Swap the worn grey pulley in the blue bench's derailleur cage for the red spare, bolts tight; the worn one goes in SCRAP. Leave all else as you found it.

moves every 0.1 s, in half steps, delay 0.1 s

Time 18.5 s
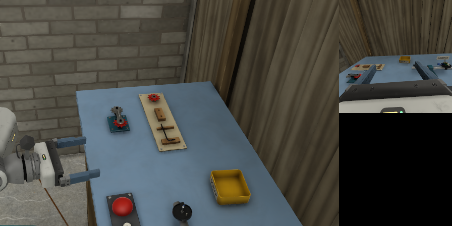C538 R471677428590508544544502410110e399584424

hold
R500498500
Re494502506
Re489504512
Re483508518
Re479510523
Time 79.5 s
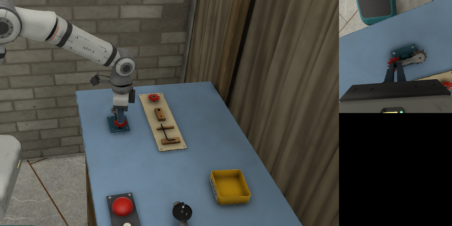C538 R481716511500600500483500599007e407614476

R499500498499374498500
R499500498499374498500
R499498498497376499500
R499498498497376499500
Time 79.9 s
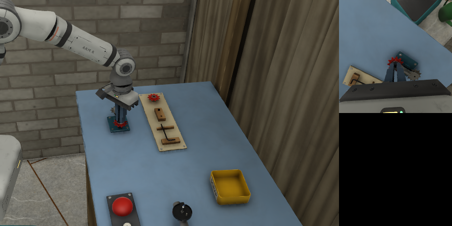C538 R481716511500600500412500548007e406614476

R499498498499376498500
R499498498499374498500
R499498498499374498500
R501498497499374498500
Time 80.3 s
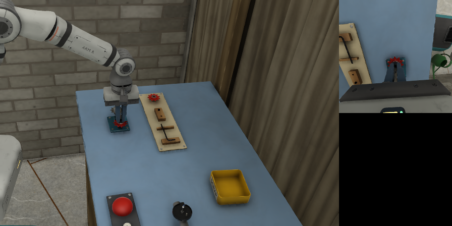C538 R481716511500600500408501462007e406614476

R502498499499376498500
R502500499499376498500
R502498499499376498500
R502498499499382498510
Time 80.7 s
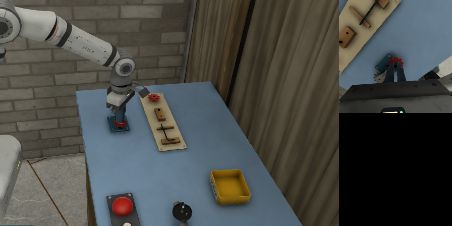C538 R481716511500600500472500404007e406614476

R502496499500424500504
R502492499500474500500
R500490500500522500500
R499492498500556500500
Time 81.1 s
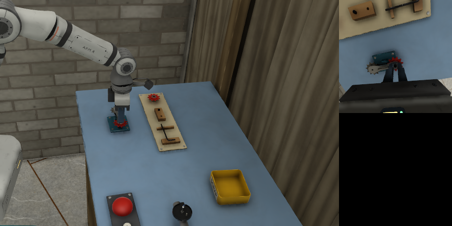C538 R481715511500600500514500401011e406614476

R499496498500586500500
R499498498500604500500
R500500500500612500500
R500500500500616500500
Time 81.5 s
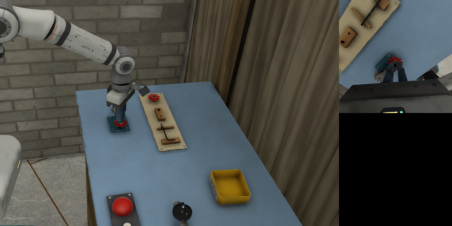C538 R481715510500600500452500412011e406613475

R500500500501616502500
R500500500501614502500
R500500500500614500500
R500500500500616500500
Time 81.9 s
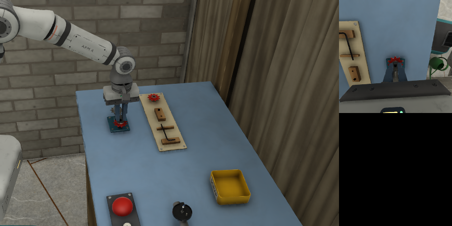C538 R481715510500600500403500475011e406613475

R500500500501616502500
R500500500501616502500
R500500500501614502500
R498498501500614500500
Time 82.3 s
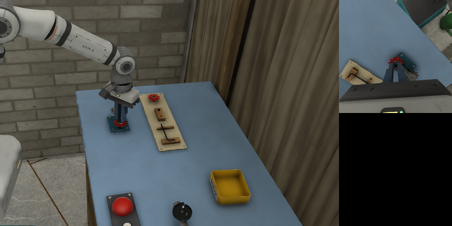C538 R481715510500600500416500555011e406613476

R500498500500614500500
R500500500501616502500
R500500500501616502500
R499500498501616502500
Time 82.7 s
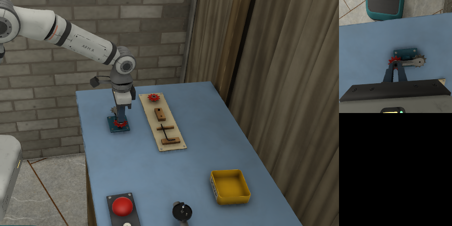C538 R481715510500600500483500599011e406613476

R500500500500614500500
R500500500500614500500
R500500500501614502500
R498500501501616502500
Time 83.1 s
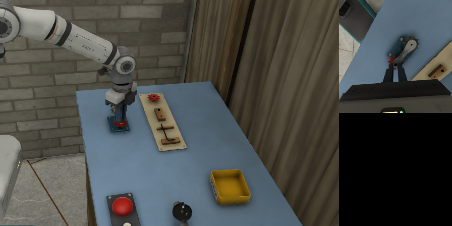C538 R481715510500600500561500579011e406613476

R500500500500616500500
R500500500500614500500
R500500500501614502500
R500502500501612502500
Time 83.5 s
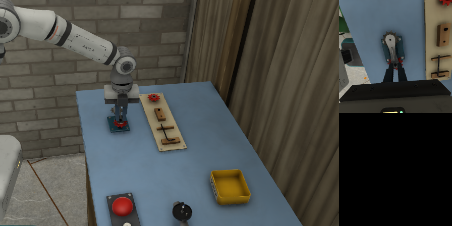C538 R481715511500600500600500509011e406613476

R498504501500590500500
R498506501500562500500
R500506500500532500500
R500504500500512500489
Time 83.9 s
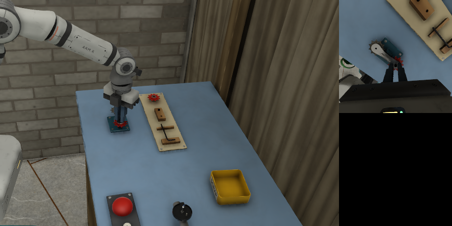C538 R481716511500600501589501453011e406614476

R500502500
hold
hold
hold
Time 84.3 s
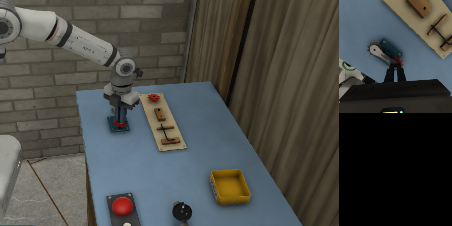C538 R481716511500600500587501452008e407614476

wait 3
R500500500500450500500
R500500500499400498500
R500500500499376498500
R500500500500376500500
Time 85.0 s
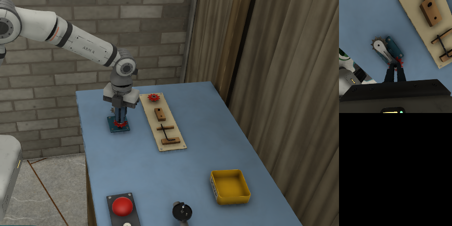C538 R481716511500600500599500484007e407614476

R500500500500376500500
R500500500500374500500
R498500501500374500500
R498500501500376500500
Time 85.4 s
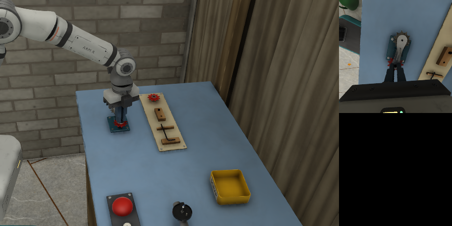C538 R481716511500600500574500567007e407614476

R498500501499376498500
R500500500499374498500
R499500498500374500500
R499500498500376500500
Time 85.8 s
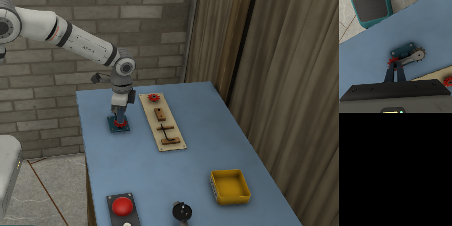C538 R481716511500600500494500600007e406614476

R499500498499376498500
R499500498499374498500
R499500498497374499500
R499500498497376499500
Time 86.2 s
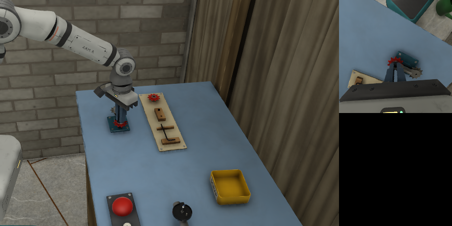C538 R481716511500600500419500558007e406614476

R499500498499376498500
R499500498499374498500
R499500498499374498500
R500500500499374498500
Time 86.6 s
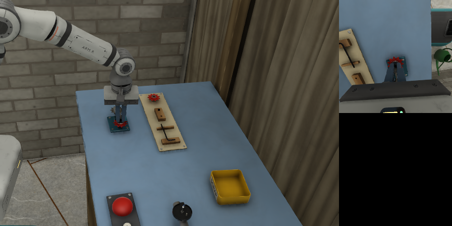C538 R481716511501600500404501473007e406614476

R500500500500376500500
R502500499499376498500
R502500499499376498500
R500500500499382498510
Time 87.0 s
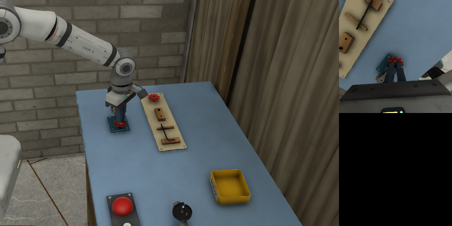C538 R481716511500600501461501408007e406614476

R502496499500424500504
R502494499500474500500
R502490499500522500500
R502488499499556498500
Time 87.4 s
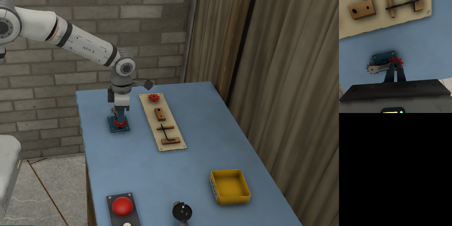C538 R481716511499600500515501401007e406614476

R501488497499586498500
R501490497502606499500
R500500500501614502500
R500502500501616502500
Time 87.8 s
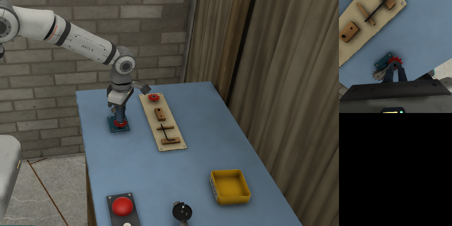C538 R481714510500600500462501408011e406613475

R500500500500616500500
R499500498500614500500
R500500500500614500500
R500500500501616502500
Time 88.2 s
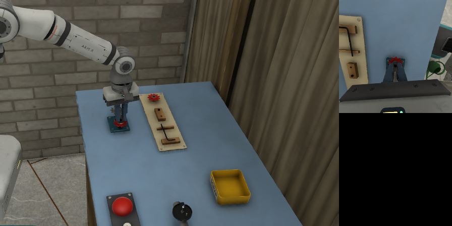C538 R481715510501600500406501466011e406613475

R500498500501616502500
R500500500501614502500
R500500500500614500500
R498500501500616500500
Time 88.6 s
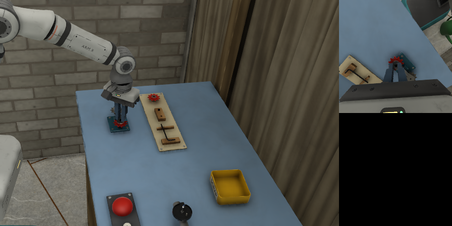C538 R481715510500600500411500546011e406613475

R498500501501616502500
R500500500501614502500
R500500500501614502500
R500498500501616502500
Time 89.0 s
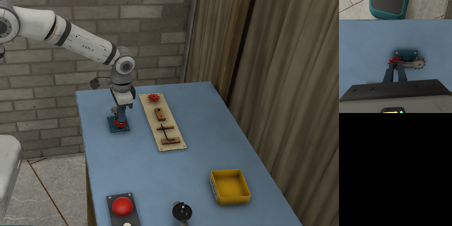C538 R481715510500600500473500596011e406613476

R499498498501616502500
R500500500500614500500
R500500500500614500500
R500500500501614502500
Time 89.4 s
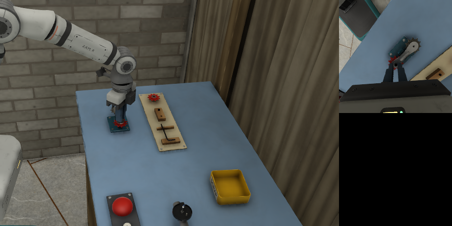C538 R481715510500600500553500585011e406613476

R500500500501616502500
R500500500500616500500
R498500501500616500500
R498502501500610500500
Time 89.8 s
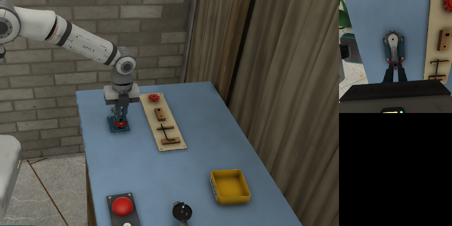C538 R481715511500600500598500519011e406613476

R500504500501588502500
R500506500500562500500
R500506500500532500500
R498504501500512500489
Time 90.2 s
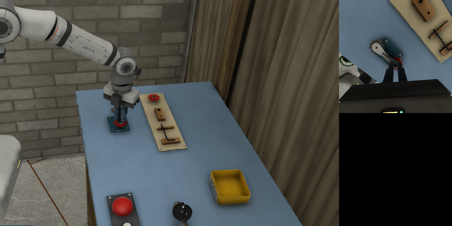C538 R481716511500600500590500456011e406614476

hold
hold
hold
hold
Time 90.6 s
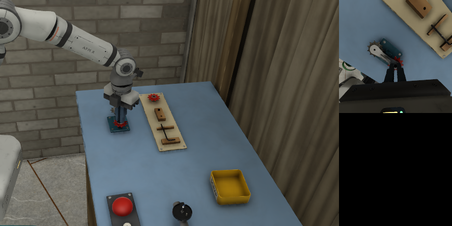C538 R481716511500600500587500451008e406614476

hold
R500498500500450500500
R500498500500400500500
R500498500500376500500
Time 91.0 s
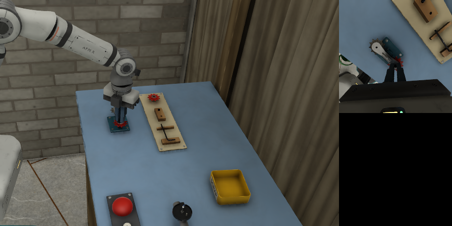C538 R481716511499600500596501473007e406614476

R500498500499376498500
R500498500499376498500
R500498500500374500500
R498498501500374500500
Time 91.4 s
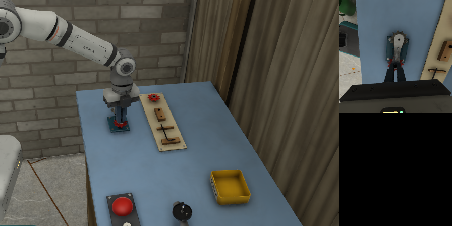C538 R481716511500600500582500558007e407614476

R498498501500376500500
R498498501500376500500
R499498498500374500500
R499498498500374500500
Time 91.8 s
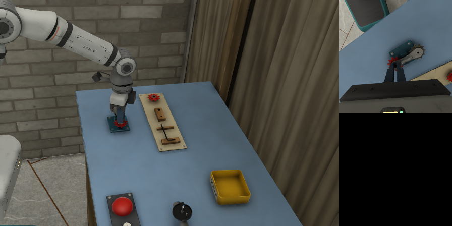C538 R481716511500600500506500600007e407614476

R499498498499376498500
R499498498499376498500
R499498498499374498500
R499498498497374499500
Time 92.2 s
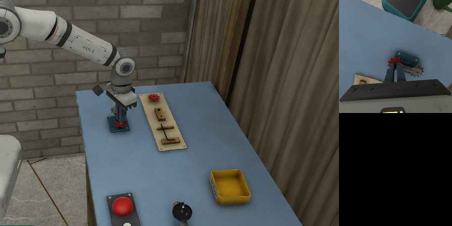C538 R481716511500600500426500567007e406614476

R499498498497376499500
R499498498500376500500
R499498498500374500500
R499498498499374498500
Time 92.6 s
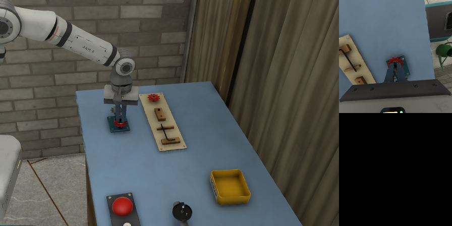C538 R481716511500600500400500495007e406614476

R499498498499374498500
R502498499499376498500
R502496499499376498500
R500496500499376498500
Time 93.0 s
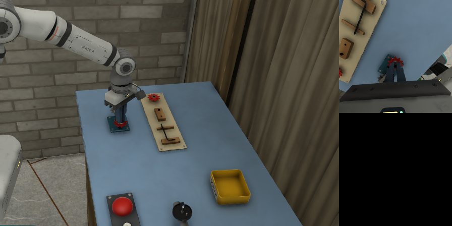C538 R481716511500600500451500413007e406614476

R500496500500382500500
R500498500500424500500
R500500500500470500500
hold
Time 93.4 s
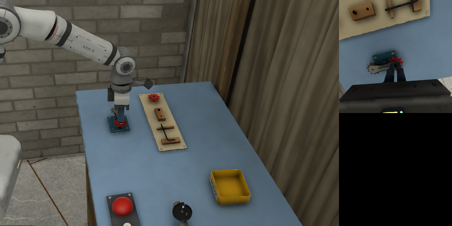C538 R481715511500600500516500401007e406614476

hold
R500496500
R500494500
R500488500
R503484501500504500500
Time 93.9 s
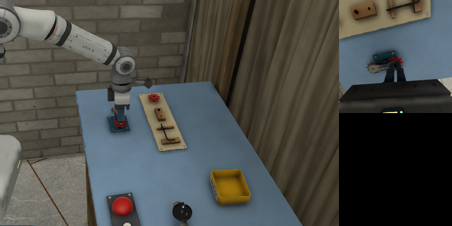C538 R481715511500600500516500401007e406613476

R509482503500518500500
R518484510500536500500
R530492516500558500500
R539498522500578500500
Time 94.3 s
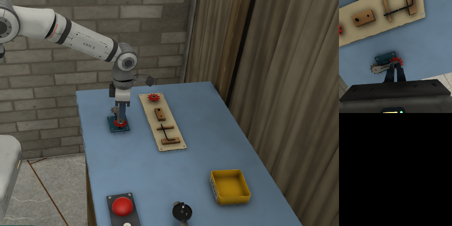C538 R483711512500600500503500400007e406614476

R549504527500594500500
R553506530500600500500
R553508530503604501500
R553508530503606501500
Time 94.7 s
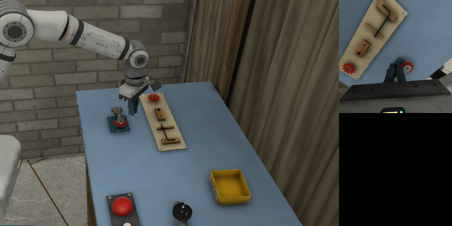C538 R492712517500600500444500417007e414618480

R553506530500606500500
R553506530500604500500
R553506530500604500500
R552506528502604499500
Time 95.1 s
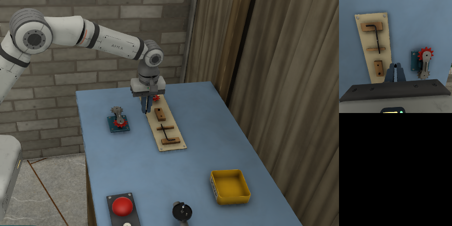C538 R504713523500600500402500478007e424625485

R549508527500598500500
R543510525500586500500
R533512517500564500500
R521510510502544499500
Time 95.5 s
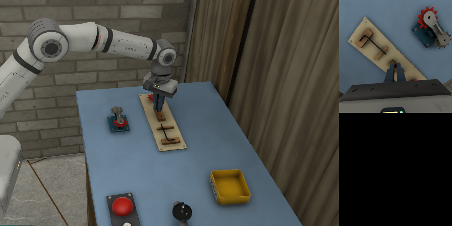C538 R514715529500600499411501546007e433633489

R511506505502524499500
R504506502
hold
hold
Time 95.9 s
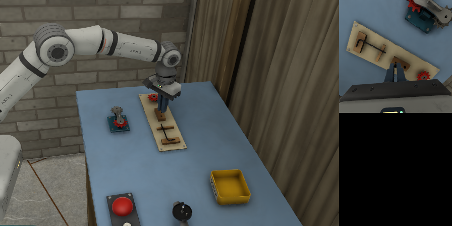C538 R517717530501600500422501563007e435636491

hold
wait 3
R499502498
R499506498
R500508500
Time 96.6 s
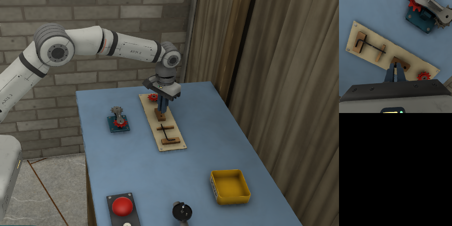C538 R517717530501600500422501563007e435636491

R500508500
R500508500
R499508498
R499506498
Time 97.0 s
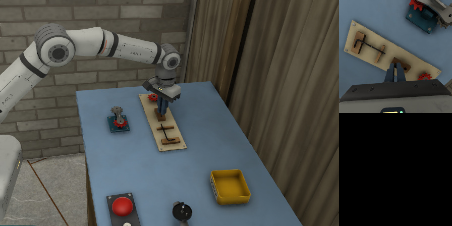C538 R517719530500600500422501563007e436637491

R500504500
R500502500
R500502500
R500502500
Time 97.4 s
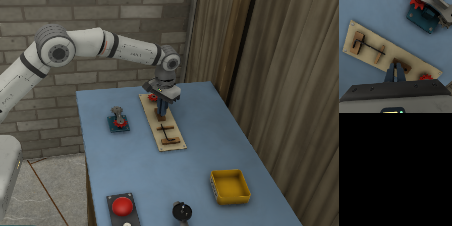C538 R517720530500600500422501563007e436637491

R500502500
R500504500
R500504500
R500506500
R500508500
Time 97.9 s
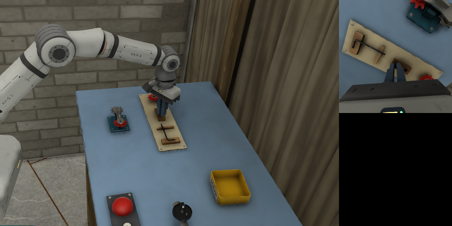C538 R517721530501600500422501563007e436637491

R500500500
hold
hold
hold
hold
